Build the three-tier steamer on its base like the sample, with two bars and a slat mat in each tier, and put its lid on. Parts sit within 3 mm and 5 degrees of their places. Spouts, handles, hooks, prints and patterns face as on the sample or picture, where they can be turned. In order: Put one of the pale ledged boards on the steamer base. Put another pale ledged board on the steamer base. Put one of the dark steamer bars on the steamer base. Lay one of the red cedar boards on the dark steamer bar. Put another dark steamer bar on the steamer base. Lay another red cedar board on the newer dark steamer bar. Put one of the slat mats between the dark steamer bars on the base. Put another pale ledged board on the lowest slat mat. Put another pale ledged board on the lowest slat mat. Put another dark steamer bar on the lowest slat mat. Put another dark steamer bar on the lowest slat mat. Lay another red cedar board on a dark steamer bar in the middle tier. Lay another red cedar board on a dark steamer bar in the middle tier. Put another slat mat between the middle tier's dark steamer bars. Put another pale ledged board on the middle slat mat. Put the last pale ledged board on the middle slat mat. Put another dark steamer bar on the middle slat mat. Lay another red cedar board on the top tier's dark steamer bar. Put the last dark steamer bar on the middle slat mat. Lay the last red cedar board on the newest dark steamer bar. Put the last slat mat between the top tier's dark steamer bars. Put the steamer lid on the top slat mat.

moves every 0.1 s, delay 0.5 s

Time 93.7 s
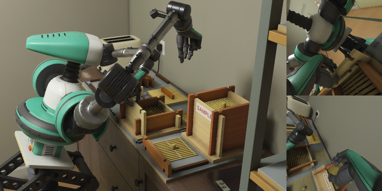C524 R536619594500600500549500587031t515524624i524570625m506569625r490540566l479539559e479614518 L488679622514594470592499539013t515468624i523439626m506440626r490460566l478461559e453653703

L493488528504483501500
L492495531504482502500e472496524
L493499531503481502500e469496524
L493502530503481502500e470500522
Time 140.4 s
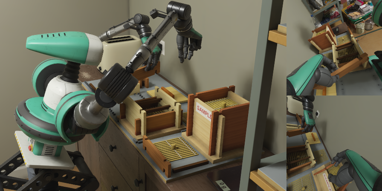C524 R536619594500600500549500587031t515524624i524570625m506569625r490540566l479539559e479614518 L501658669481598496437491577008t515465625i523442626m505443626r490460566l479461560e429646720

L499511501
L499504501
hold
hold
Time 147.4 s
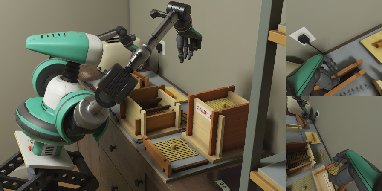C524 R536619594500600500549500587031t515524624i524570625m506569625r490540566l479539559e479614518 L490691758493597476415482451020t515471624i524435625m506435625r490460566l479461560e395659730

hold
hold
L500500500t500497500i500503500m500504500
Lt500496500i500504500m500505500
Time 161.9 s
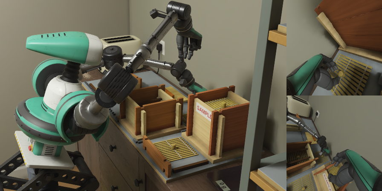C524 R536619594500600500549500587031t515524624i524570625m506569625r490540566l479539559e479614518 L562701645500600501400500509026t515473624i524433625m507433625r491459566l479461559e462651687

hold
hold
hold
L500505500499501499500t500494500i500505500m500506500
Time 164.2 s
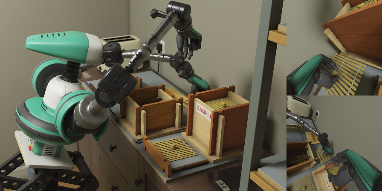C524 R536619594500600500549500587031t515524624i524570625m506569625r490540566l479539559e479614518 L561687642501600500400501510010t515465623i523439625m506440624r490459558l479460553e462646686

L496464499500515500500
L491472498500519500500
L486475497500519500500
L480485496500519500500e494494512
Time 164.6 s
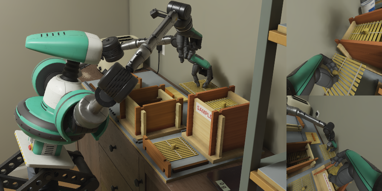C524 R536618594500600500549500587031t515524624i524570625m506569625r490540566l479539559e479613518 L561664643501600500401501510010t515464623i523439625m506440624r490458557l478459552e461637679

L475495495500519500500e491497527
L473503496500519500500
L472508495500519500500
L472510494500519500500
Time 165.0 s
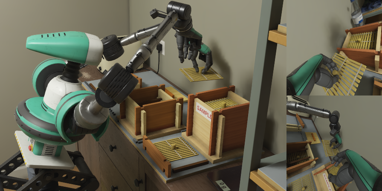C524 R536619594500600500549500587031t515524624i524570625m506569625r490540566l479539559e479614518 L559649642500600500404500529010t515465623i524440625m506440624r490457556l478459551e462633671

L472511494500519501500
L472511494500519501500
L472511494500519501500
L472511495500519501500e495510517
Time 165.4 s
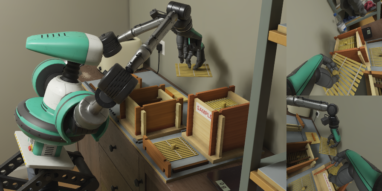C524 R536619594500600500549500587031t515524624i524570625m506569625r490540566l479539559e479614518 L549645640501600500416500554010t515465623i524440625m506440624r490457556l478459551e459633680

L473510495500519500500e494509515
L473510494500519500500
L473511494500519501500
L473510494500519501500
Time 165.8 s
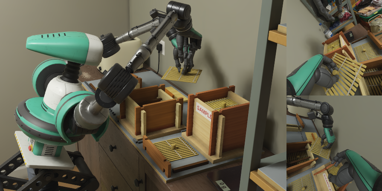C524 R536619594500600500549500587031t515524624i524570625m506569625r490540566l479539559e479614518 L538649637501600500434500575010t515465623i524440625m506440624r490457556l478459551e456637690

L473510494500519501500
L472509494500519501500
L473511494500519501500e498509506
L475512495500518500500
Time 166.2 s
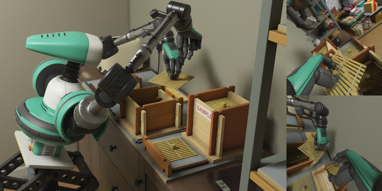C524 R536619594500600500549500587031t515524624i524570625m506569625r490540566l479539559e479614518 L526654635501600500457500590010t515465623i524440625m506440624r490457556l478459551e454642697

L479513496500516500500
L487514497500511501500
L495514498500506501500
L499509499
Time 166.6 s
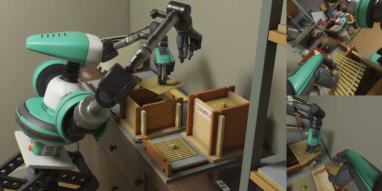C524 R536619594500600500549500587031t515524624i524570625m506569625r490540566l479539559e479614518 L515658633501600500483500599010t515465623i524440625m506440624r490457556l478459551e453647700

hold
hold
hold
L500502501
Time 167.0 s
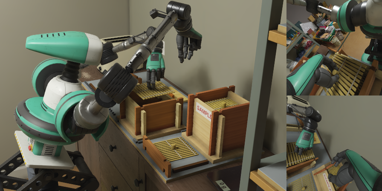C524 R536619594500600500549500587031t515524624i524570625m506569625r490540566l479539559e479614518 L506664631501600500506500600010t515465623i524440625m506440624r490457556l478459551e453651702

L500504502499499501500
L500505502
L500505501499499501500
L500506501499499501500
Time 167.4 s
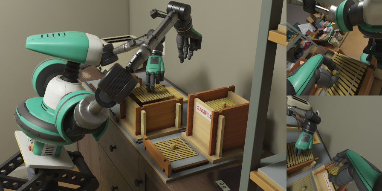C524 R536619594500600500549500587031t515524624i524570625m506569625r490540566l479539559e479614518 L506666630500600500507500600010t515465623i524440625m506440624r490457556l478459551e453652702

L500506500
L500505500
L500505500t500487496i498508497m500505498
L499505500
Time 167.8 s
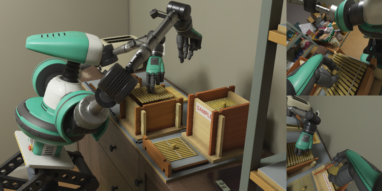C524 R536619594500600500549500587031t515524624i524570625m506569625r490540566l479539559e479614518 L506668631499600499507501600010t515465623i524440625m506440624r490457556l478459551e453653703

L499506500
L500506500
L500505500
L500505500
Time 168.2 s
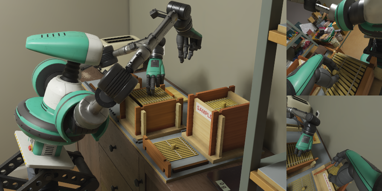C524 R536619594500600500549500587031t515524624i524570625m506569625r490540566l479539559e479614518 L506670631498600498506502600010t515465623i524440625m506440624r490457556l478459551e453655704

L499505500e497500503
L499506500
L500505500
L500506500
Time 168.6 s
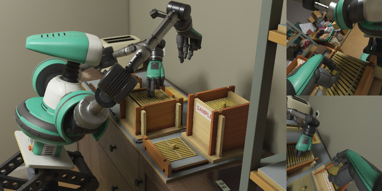C524 R536619594500600500549500587031t515524624i524570625m506569625r490540566l479539559e479614518 L506673631498600498506502600010t514465624i523440625m506440624r490457556l478459551e452657704

L500505500
L500505500
L500505500
L499506500
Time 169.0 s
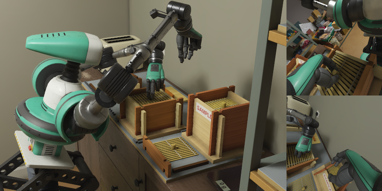C524 R536619594500600500549500587031t515524624i524570625m506569625r490540566l479539559e479614518 L506675631499600498506502600010t514465624i523440625m506440624r490457556l478459551e452657705

L500506500
L500505500
L500504500
hold
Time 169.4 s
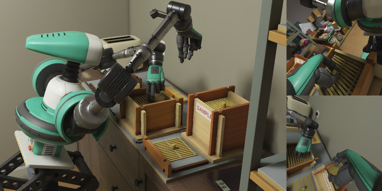C524 R536619594500600500549500587031t515524624i524570625m506569625r490540566l479539559e479614518 L506678631498600498506502600010t514465624i523440625m506440624r490457556l478459551e452658705

hold
Lt501490497i499506498m500504499
L500499500t500497499i500502499m500501499
Lt500501500i500499500m500499500
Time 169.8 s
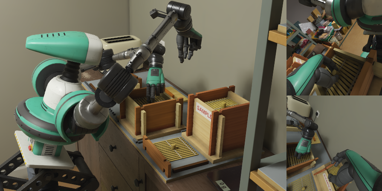C524 R536619594500600500549500587031t515524624i524570625m506569625r490540566l479539559e479614518 L506680631498600498506502600010t514465624i523440625m506440624r490457556l478459551e452660706

Lt500501500i500499500m500499500
Lt500502500i500498500m500498500
Lt500502500i500498500m500498500
Lt500507500i500494500m500494500r500501501l500501501
Lt500507500i500494500m500494500r501503503l500501504
Lt501506500i500496500r500502506l500501503
Lr500501504l501501506
R498496499 L499496499m500499501r500500503l501501504e501503498
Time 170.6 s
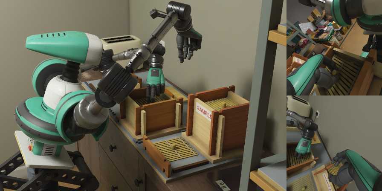C524 R536619594500600500549500587031t515524624i524570625m506569625r490540566l479539559e479614518 L506681631498600498506502600015t514467624i523437625m506438625r490457556l478459551e452660706

R497488499e500493498 L498488499t500501501r500500502l501501504e502506494
R496479499500500499500e499484498 L498480499500500499500r500500502e501503489
R497473498e497477498 L498474499r500500502e500497485
R497470499501500499500e497473501 L498471499r500500502l500500501e500491483
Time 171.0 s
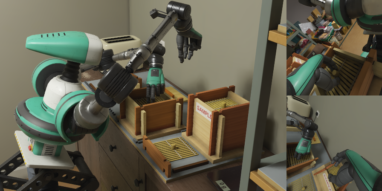C524 R536619594500600500549500587031t515524624i524570625m506569625r490540566l479539559e479614518 L506681631499600498506502600027t514474624i523432625m506432625r490460560l478460554e452660706

R499474500e497474501 L499474500r500500502e498488485
R501480500500500500500e497476500 L500480501r500500502e496486488
R501481500e497476500 L501480500e496485488
R501480500e497476500 L501480500e496484488
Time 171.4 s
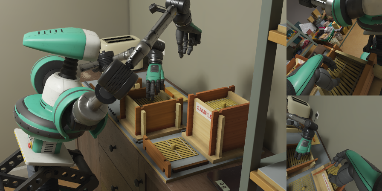C524 R535612593500600500549499587031t515524624i524570625m506569625r490540566l479539559e479610518 L506674631499600498506502600029t515475625i523432625m506431626r490460563l479461559e452661703

R501480500e497476501 L500480500e496483489
R501481500e498477501 L500482500e496484489
R501482501e499478501 L500482500e497486488
R502483502500500501500e499478501 L501483501e497487487
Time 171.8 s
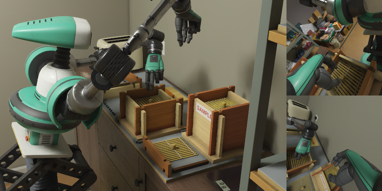C524 R535602593501600501549499587031t515524624i524570625m506569625r490540566l479539559e477599518 L506664631499600498506502600029t515475625i523432625m506431626r490460565l478461560e451657697

R502488502e500480499 L501487501e496489487
R502495501e501488498 L501495500500500501500e498497490
R501501500e501497499 Le500502494
Re501502500
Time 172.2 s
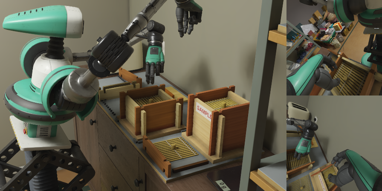C524 R535593593501600501549499587031t515524624i524570625m506569625r490540566l479539559e476589518 L506655631499600498506502600029t515475625i523432625m506431626r490460566l478461560e450650693

L501499501
hold
Lt500501500i500498501m501499500
R499498500 L497495503500499499500t500502500e497496506
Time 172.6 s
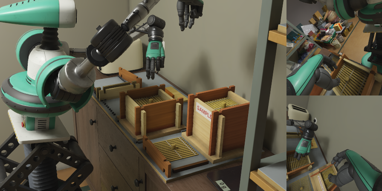C524 R536589594500600501549500587031t515524624i524570625m506569625r490540566l479539559e476581518 L506651631498600498506502600029t515475625i523432625m506431626r490460566l478461560e448645687

L495492509e493492514
L488497522501496497500m500499500e484499525
L481507534501494496500e473512533
L477515541501492495500
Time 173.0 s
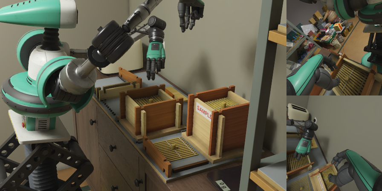C524 R536590594500600501549500587031t515524624i524570625m506569625r490540566l479539559e476582518 L506652631498600498506502600029t515475625i523432625m506431626r490460566l478461560e449647687

L476519543502492494500
L476521543502492494500
L477521542502491495500
L477522542503491495500
